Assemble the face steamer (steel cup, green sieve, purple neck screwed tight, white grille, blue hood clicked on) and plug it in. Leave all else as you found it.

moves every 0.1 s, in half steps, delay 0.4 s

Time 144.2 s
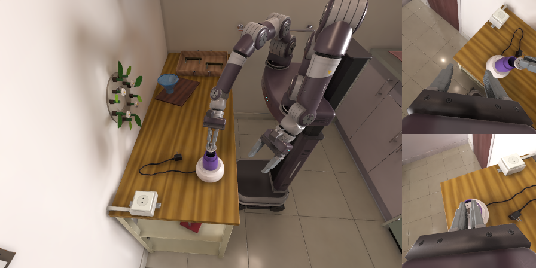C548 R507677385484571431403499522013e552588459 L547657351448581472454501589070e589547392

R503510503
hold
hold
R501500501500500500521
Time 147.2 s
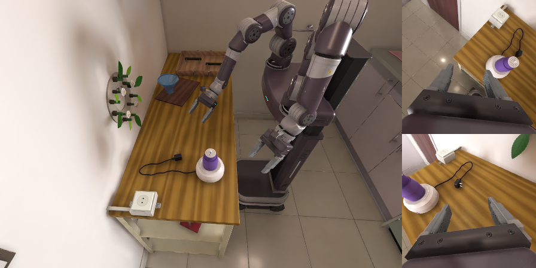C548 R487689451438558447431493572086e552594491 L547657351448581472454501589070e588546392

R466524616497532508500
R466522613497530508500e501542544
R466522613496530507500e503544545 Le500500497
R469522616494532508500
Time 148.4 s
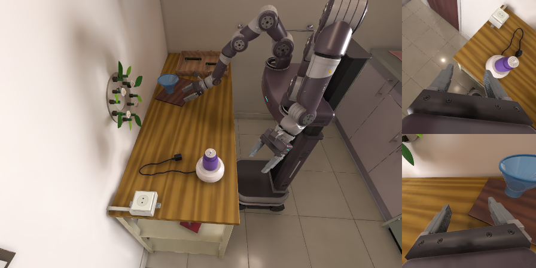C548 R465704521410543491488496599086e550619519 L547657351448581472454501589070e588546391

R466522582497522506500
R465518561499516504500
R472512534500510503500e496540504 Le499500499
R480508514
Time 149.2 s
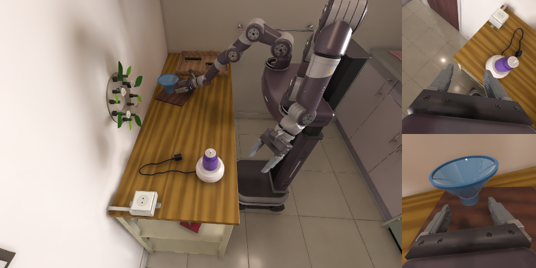C548 R452713551408536514515500599086e546638528 L547657352449581472454501589070e588546391

hold
hold
hold
R501498499
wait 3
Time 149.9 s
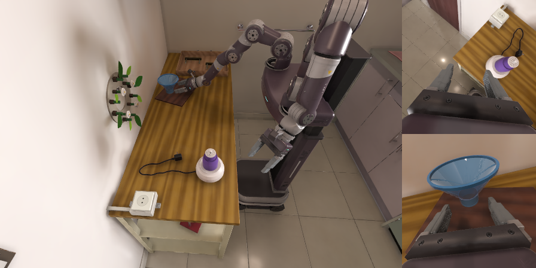C548 R451713551408536515516500599086e546638528 L547657352448581472454501589070e588546391

R493500501 Le493492484
R484504501e486510503 Le492494483
R472508503e479518504 Le494496489
R465514504
R462510507499500501500
R465508507
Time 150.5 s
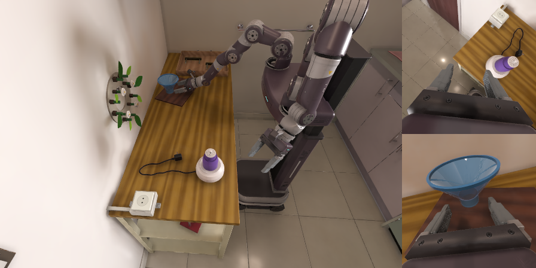C548 R449713551408536515516500599086e545639528 L547657352448581472454501589070e587545389

R470508507
R475506506
R483506503e487514501 Le499500499
R489502503
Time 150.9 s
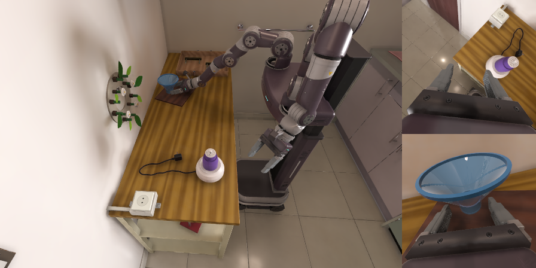C548 R441716552408536514515500599086e541646528 L547657352449581472454501589070e587545388

R496500501
hold
hold
R503498500500500500467
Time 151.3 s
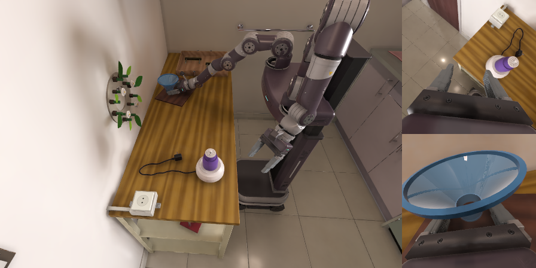C548 R437718553408536514515500599086e539651528 L547657351449581472454501589070e587545388

hold
hold
hold
hold
hold
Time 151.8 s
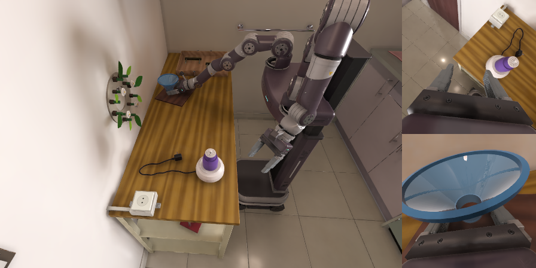C548 R437718553408536514515500599063e539651528 L547657352448581472454501589070e587545388

R503492497 Le493494487
R504484496
R508470494
R516462499
R525452511
R537452528
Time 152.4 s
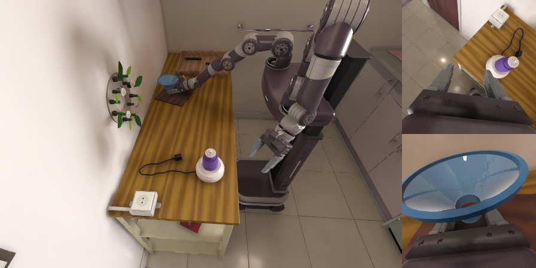C548 R437717553408536514515500599062e539649528 L547657352449581472454501589070e586544386

R547456550
R552464564
R551472565
R544476558
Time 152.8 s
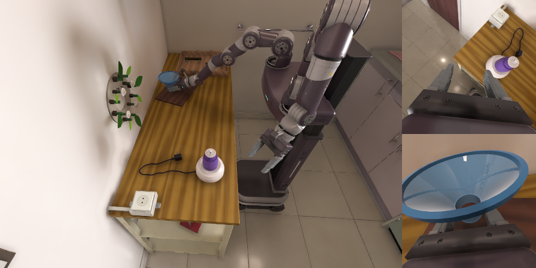C548 R442709555408536514516500599062e540637530 L547657351449581472454501589070e586544386

R533482541
R523488525
R510492513
hold
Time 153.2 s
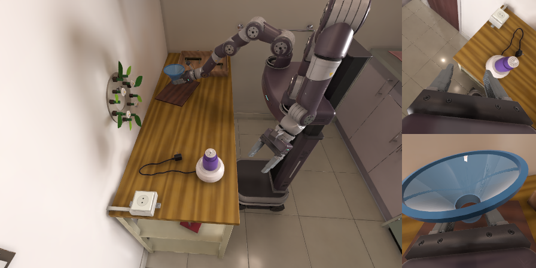C548 R451703566408536514515500599062e544629538 L547657352448581472454501589070e586544386

hold
hold
B500503500
B502512499
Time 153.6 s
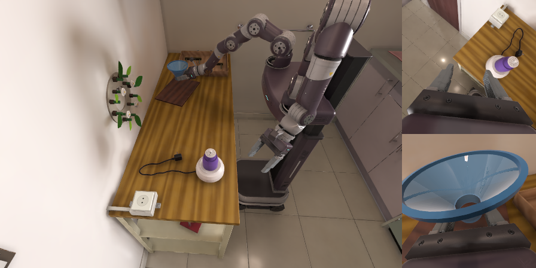C548 R454702571408536514515500599062e545627541 L547657352449581472454501589070e586544386

B504524498
B506537498
B507548498
B509558497
B510563496
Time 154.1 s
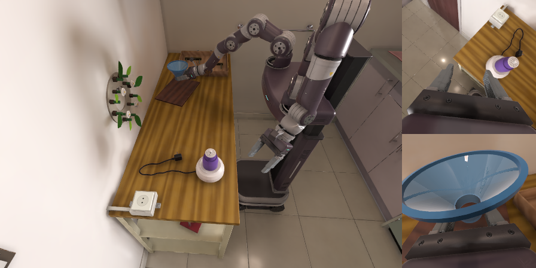C548 R454702569408536514516501599062e545627536 L547656350448581472454502589070e585544382

R503498500 B510565496
B510565496
B510562496
B509556496
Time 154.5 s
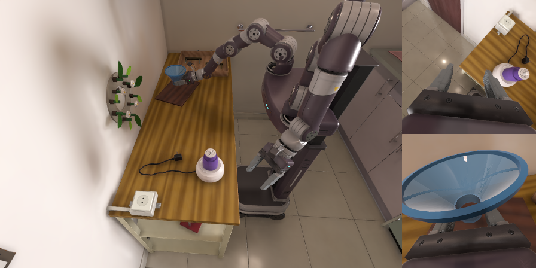C548 R450702549408536515516500599062e540627514 L541657328448581473455501589070e579545360

B507548497
B506536498
B504524499
B502511499
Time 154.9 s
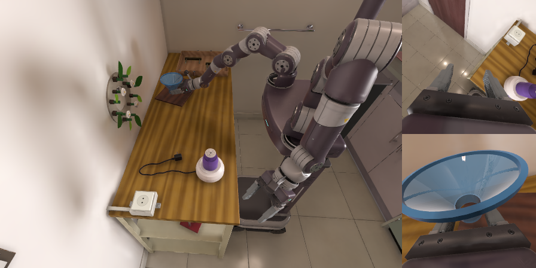C548 R445702522408536516518500598062e536627490 L533657300448581473456501590070e573544335

hold
hold
hold
hold
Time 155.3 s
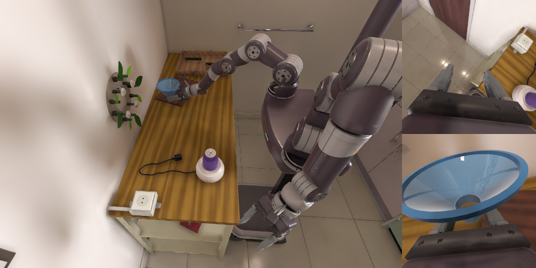C548 R443702511408536517518500598062e534627479 L530657289448581474456501590070e570544324

hold
R503488492500500497500
R508480486500500492500
R513464476500500483500
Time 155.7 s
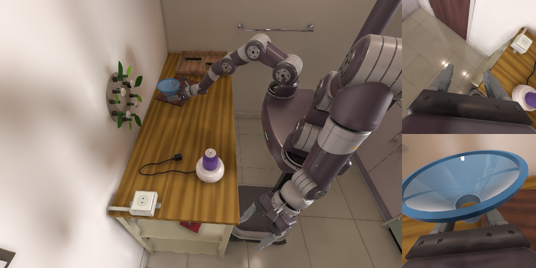C548 R444702513408536517518501598062e534627480 L531657291448581473456501590070e570544324

R517448463501500476500
R521432451503500469500
R525426443503500463500
R527422439501498462500
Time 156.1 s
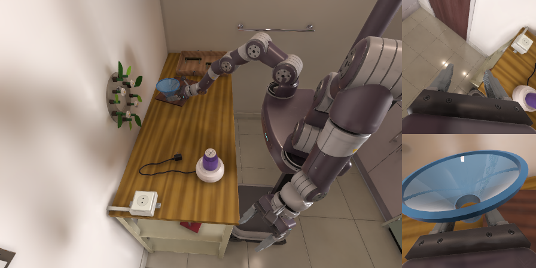C548 R444699510410540517518500598062e533620478 L530657290448581474456501590070e570544324

R528422438503500463500
R528428435504504467500e542434435 Le499500499
R531436429507506473500e568480424 Le497500497
R534448426511510480500
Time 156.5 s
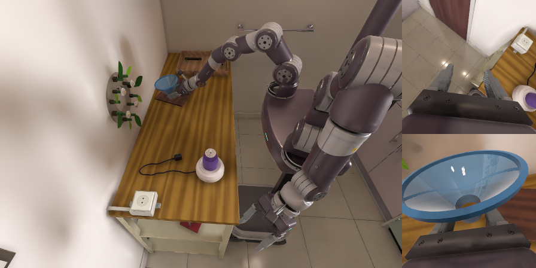C548 R449686500421558518518493598062e535596469 L530657290448581473456501590070e570544324

R535460428514512489500e555504436
R533466431517512494500e527468451 Le500498500
R530470428520508500500e517458452
R530478428520500503500e521470456
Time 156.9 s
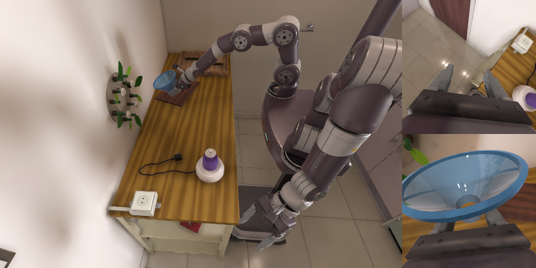C548 R455672487435573523518485597062e548591455 L530657290448581473456501590070e570544324

R524478434517490506500e521470467
R523486441516480507500e520474480
R520490446514472508500e518478487
R517496449511466508500e518482493
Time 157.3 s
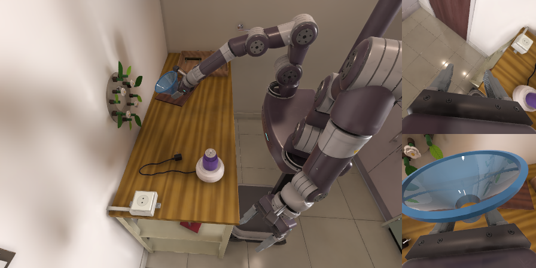C548 R462665470439570538524471593062e554585445 L530657290448581473456501590070e570544323

R517496449511464508500e516484496
R518498448511464508500e516486496
R520498446508464508500e514488497
R523500441503464506500e511484497 Le501500501
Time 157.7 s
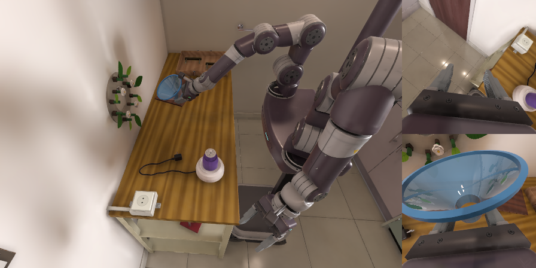C548 R467664458429562533509462592062e558580442 L530657290448581474456501590070e570544324

R528502435496466504500e506478497 Le503500503
R533504431489466503500e501480499 Le504502504
R535506428483466500500e500482500 Le504500504
R538506425480466500500e496482501 Le503500503
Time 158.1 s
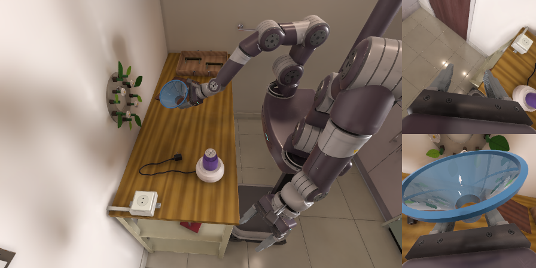C548 R470663448420557519491456590062e561577441 L530657290448581474456501590070e570544324

R540506424479466499500
R540508424479466499500
R541506425477466500500
R544506425477466500500
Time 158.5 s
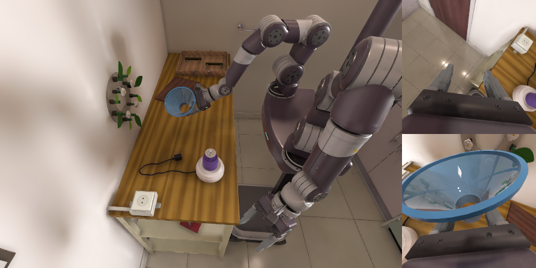C548 R477665434418557496470463588062e561573440 L530657290448581474456501590070e570544324

R542506426480466500500
R541506425480466500500
R541504425477466500500
R542504426477466500500
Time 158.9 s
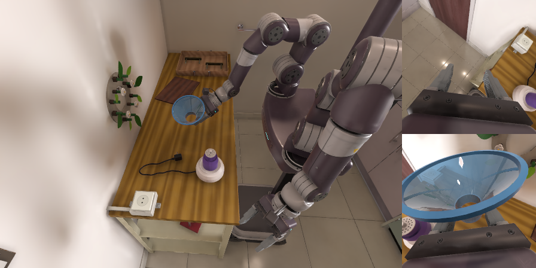C548 R486666418422554468450476583062e560572440 L531657290448581474456501590070e570544324

R542504426479466501500
R544506431480466500500
R542510435480468500500
R534516446483474500500
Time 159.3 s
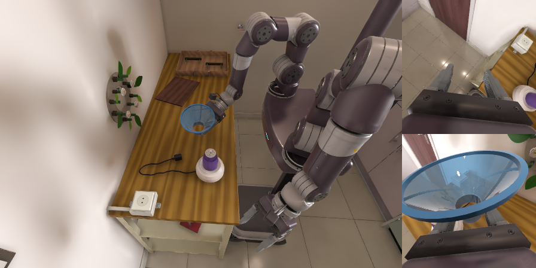C548 R495667402433549444431488571062e544572437 L530657290448581474456501590070e570544324

R527522459487480501500e459546482 Le501500501
R516524476492488503500
R507524490496494501500
R504516499
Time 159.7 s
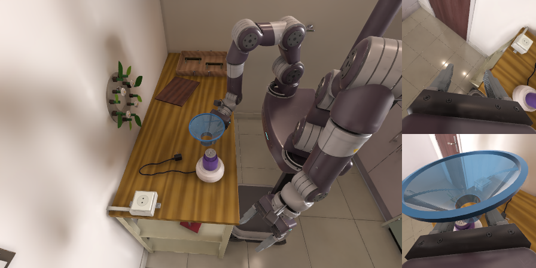C548 R504669388449540424416497555062e535578433 L530657290448581474456501590070e570544324

R503506503
hold
hold
hold
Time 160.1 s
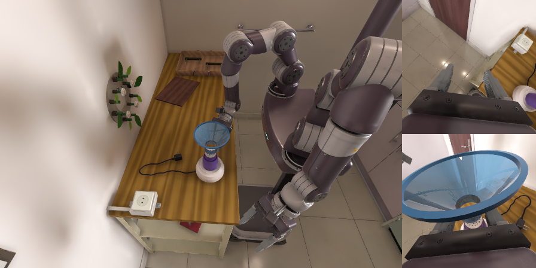C548 R507674383455536418412500548062e530585431 L530657290448581474456501590070e570545325

hold
hold
R501500504
hold
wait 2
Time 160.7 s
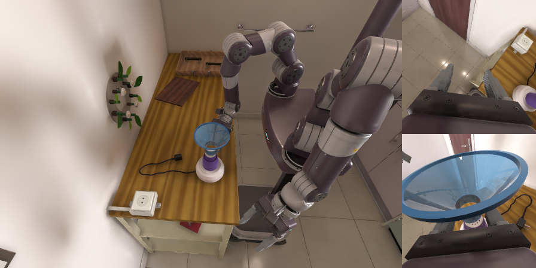C548 R507675383455536419412499548062e530585431 L530657290448581474456501590070e570545325

R500500503
R501504504
R501510507
R501516507
R500520506
R501524504
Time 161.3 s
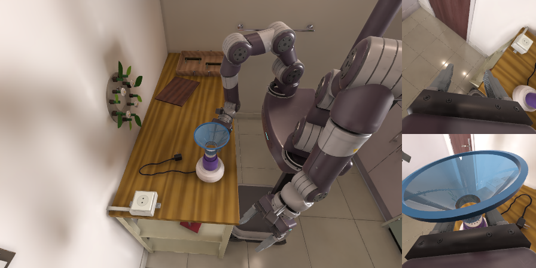C548 R507675384455536419412499548062e530586432 L530657290448581474456501590070e570545325

R503530503
R501532501
R501530501
R501528501
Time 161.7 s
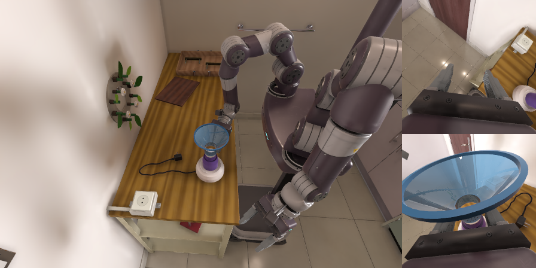C548 R506679385455536418412499548062e528590432 L530657290448581474456501590070e570545325

R501520501
R501510501
R503504503
hold
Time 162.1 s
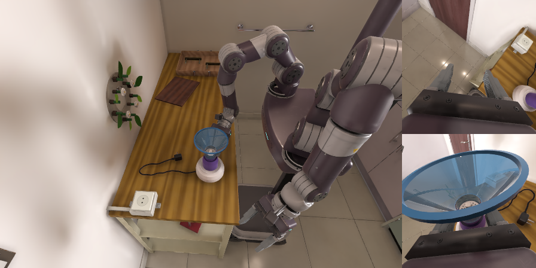C548 R506687385455536418412499548062e526597432 L530657290448581474456501590070e570545325

hold
hold
R501498501499500501524
hold
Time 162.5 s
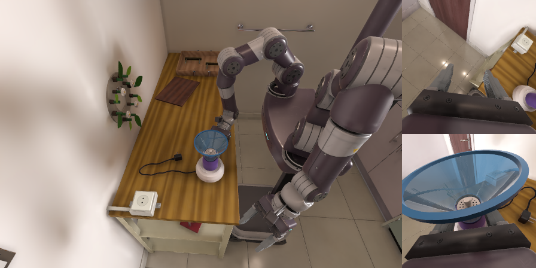C548 R506688385455536419412499548062e526599432 L530657290448581474456501590070e570545325

hold
hold
hold
hold
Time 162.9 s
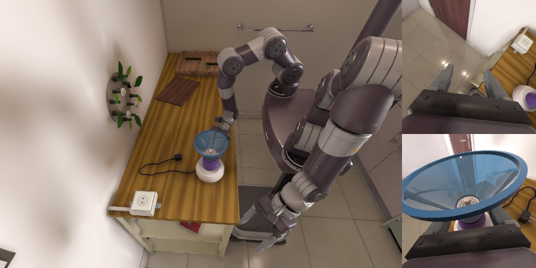C548 R506688385455536418412499548086e526599432 L530657290448581474456501590070e570545325

R506496508
R511490520
R520484534
R528478548
R534472559
R535468566503500500508
R534462565513502496500
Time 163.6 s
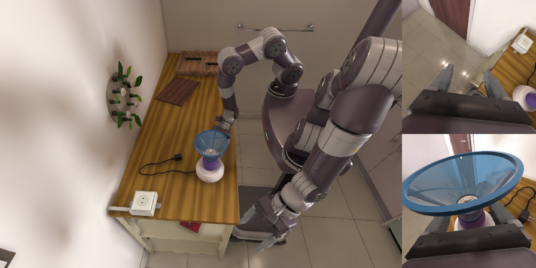C548 R508687387455536418412499548086e526598436 L530657290448581474456501590070e570545325

R530456558525506489500
R523448545545512480500
R517440537564516473500
R513434530578518467500
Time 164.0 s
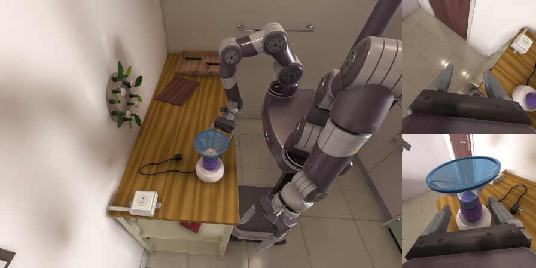C548 R514681399454538419413499549094e529590450 L530657290448581474456501590070e570545325

R508430525582522466500
R501440507576520466500
R494456486561516465500
R486472463531508469500
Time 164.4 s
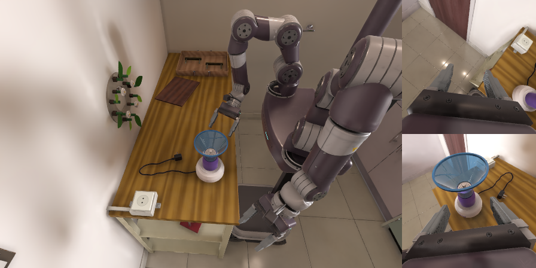C548 R518671409456569443417493555094e548557440 L530657290448581474456501590070e570545325

R476488448503500477500e477504475 Le499500499
R475500441483496486500
R477498443472496497500
R479492450466498508500
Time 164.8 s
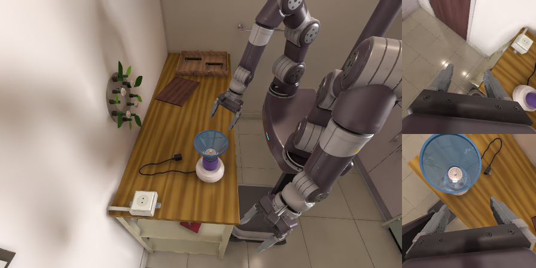C548 R518659408473596489421485559094e562543429 L531657290448581474456501590070e570545325

R480492458466500514500
R477492458466500517500
R476496456465500521500
R477500458465502524500e521548510
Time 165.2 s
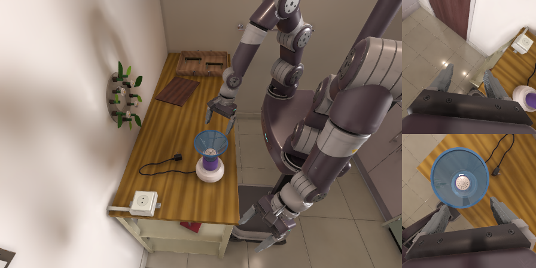C548 R513660397479595476419497558094e561548429 L530657290448581474456501590070e570544325

R479502465470502524500e499530499
R480504477479504518500e492522497 Le500500500
R489506489487502513500e497518497
R497502497e499508499
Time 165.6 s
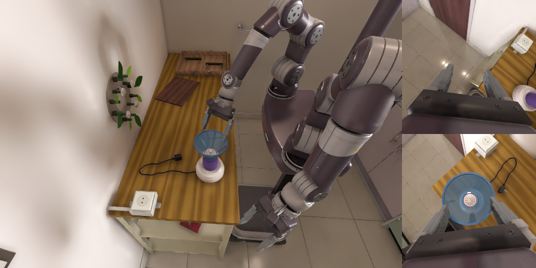C548 R509659388468583454419501558094e567559433 L531657290448581474456501590070e570544324

Re500502500
hold
hold
R501506501
